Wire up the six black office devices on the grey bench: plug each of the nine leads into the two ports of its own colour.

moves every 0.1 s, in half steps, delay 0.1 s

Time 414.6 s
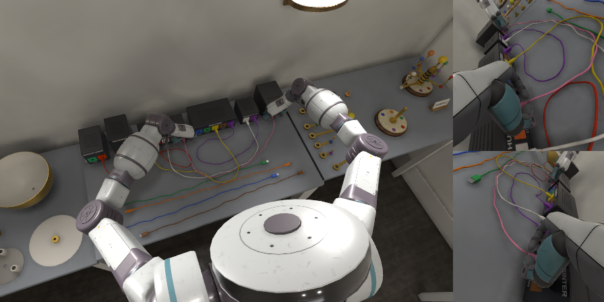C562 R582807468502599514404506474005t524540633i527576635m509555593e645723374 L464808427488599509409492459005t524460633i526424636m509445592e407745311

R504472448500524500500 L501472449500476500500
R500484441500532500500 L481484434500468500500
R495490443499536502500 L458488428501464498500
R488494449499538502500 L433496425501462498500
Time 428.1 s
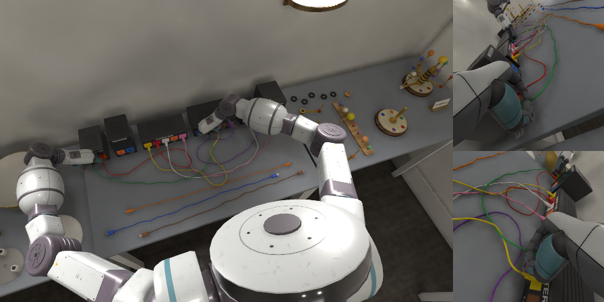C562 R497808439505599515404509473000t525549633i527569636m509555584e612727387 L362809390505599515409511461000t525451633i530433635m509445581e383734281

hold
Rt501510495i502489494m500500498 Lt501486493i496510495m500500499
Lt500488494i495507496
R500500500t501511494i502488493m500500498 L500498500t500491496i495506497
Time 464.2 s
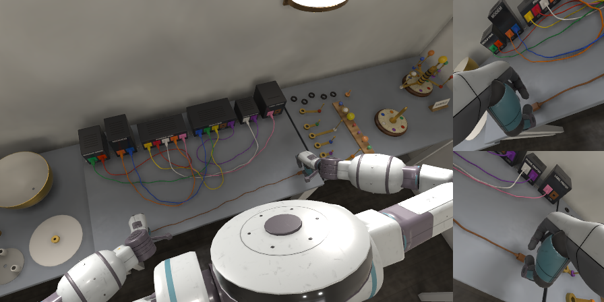C562 R613807394512599497466507594004t524540633i526577636m509554593e695682324 L430808314493599489545493411005t524460633i526424635m509446593e373713215

hold
R493508495 L507510505
R484522492 L514522507500498500500
R479534493502502501500 L518536509
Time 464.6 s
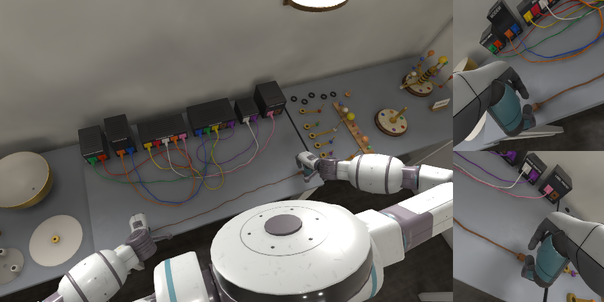C562 R612808393512599497466507594004t524540633i526577636m509554593e695682324 L431809315493599489545493411005t524460633i526424635m509446593e373714215

R480540495 L516540508
R489538496 L509538503
R497530497 L504530501
R503516499501500498500 L500520500
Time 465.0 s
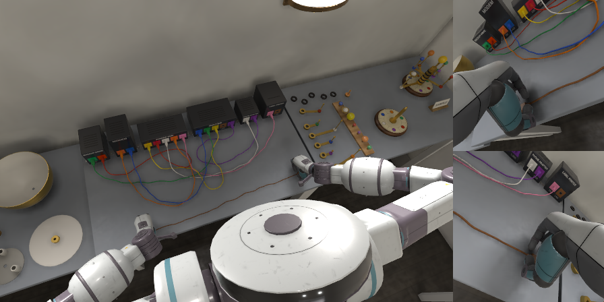C562 R609816392512599497467507594004t524540633i526577636m509554593e694689328 L434816316493599489546493412005t524460633i526424635m509446593e376723216

hold
hold
R500504500 Li500499501
Rt500502500i500499500
Rt500505500i500496500 Lt500496500i500503501
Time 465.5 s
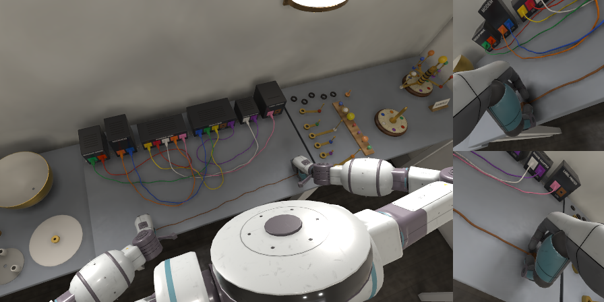C562 R610817392512599498467506594004t524540633i526576635m509554593e693690328 L434818316493599490546494412004t524460633i527425634m509446593e376724216

R501504498t500506501i500496501 Lt500495500
Rt500504500i500496501
Rt500503500i500496501 Lt500496500i500504501
R501506498t500503500i500496501
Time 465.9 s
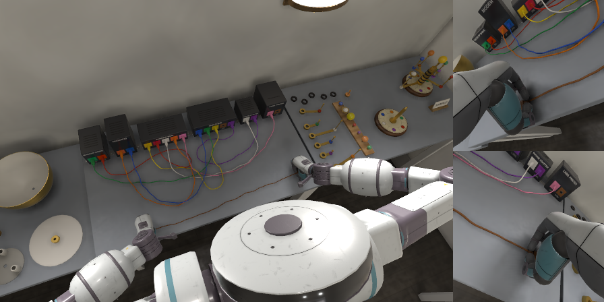C562 R610817392512599498467506594000t524545633i527573635m509554593e693690328 L433818316493599490546494412000t524456633i527427634m509446593e376724216

Rt500498500i500495500 Lt500497500i500504501
Ri500495501 Lt500502500i500504501
Rt500501499i500499500 Li500504501
Rt501508497i501496498m500500498 Li500504501
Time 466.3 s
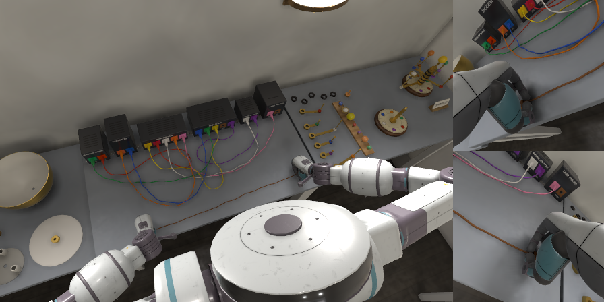C562 R610817392512599498467506594000t524545634i527568635m509554593e693690328 L434817316493599490546494412000t524454633i527430635m509446593e376724216

Rt502513494i502492495m500499496 Lt500498500i500501500
Rt502514493i502489494 Lt501491497i501505497m500500497
Rt502511495i502490495m500500496 Lt502486494i502509494m500501496
Rt501508497i501493497m500500496 Lt502486493i502511494
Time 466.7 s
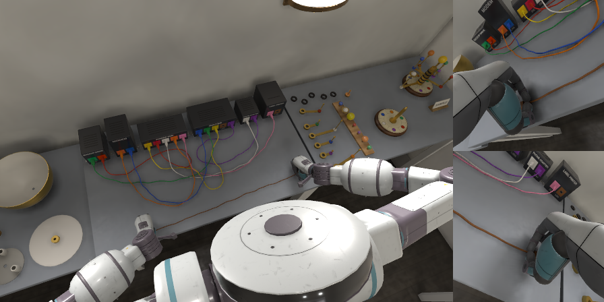C562 R610817392512599498467506594000t524549632i528568634m509553589e693690328 L434818316493599490546494412000t524455633i528433634m509446593e376724216

Rt501505498i501495498m500500496 Lt502490495i502509495m500500496
Rt500502499i500498499m500500497 Lt501493497i501506497m500500496
Rm500501499 Lt501496499i501504499m500500496
Rm500501501 Lt500498500i500502500m500499497
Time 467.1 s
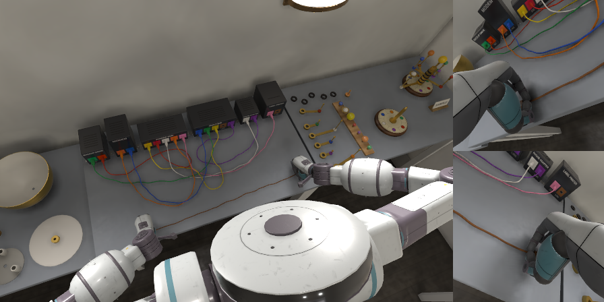C562 R610817392512599498467506594000t524548632i528568634m509553585e693690328 L434818316493599489546494412000t524452632i528433634m509446587e376725216

Lm500499500
R500502500 L501504498
R499492504498498499500m500500502 L504494506498502499500e497496508
R497478509500494500500 L511478517500506500500m500500502e495496513
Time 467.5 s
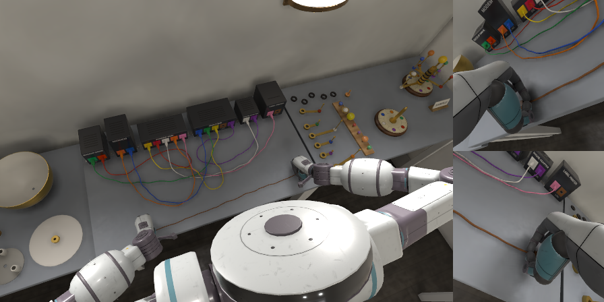C562 R610817392512599498467506594000t524548632i528568634m509554586e693690328 L434817316493599490546494412000t524453633i528433635m509446585e376724216

R495460520502488501500 L522458533500512500500i501503499
R493452525502484501500 L535448546500516500500t501497499
R492454540499478502500m500500499 L546452567503522499500m500500499
R489472549499472502500m500500498 L557472580503528499500
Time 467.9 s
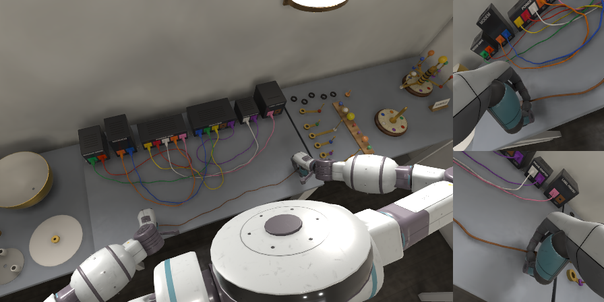C562 R609810396512599499460505592000t524548632i528569635m509554587e694686327 L438810322493599490540494408000t524453633i528433635m509446587e376726220

R487488555501468503500 L562488590501530498500i500503498m500500498
R484496558501466503500t501503499 L566494596501532498500t500496499i500504498m500500498
R486498557501466504500 L566496596503532499500t500496498m500499497e527562586
R486498557501468504500m500500501 L566498594503532499500t501495498i501505497e527552590
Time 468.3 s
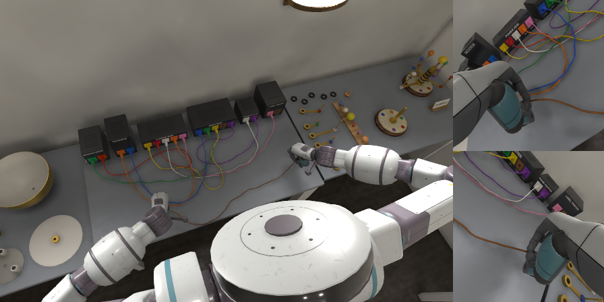C562 R606806406511599502441505581000t524548632i528569635m509554586e693687328 L450806340492599492520494402000t524452633i528433636m509446585e381740234

R486498557501468503500 L565498593503532499500i501506497e529544591
R486496559501466503500 L565496593503532499500t501494497m500500499e532538590
R488498557501466503500m500500501 L565498593503530497500i501507496e532532590
R488498557501468503500 L566498594503530497500t501495498i501506497
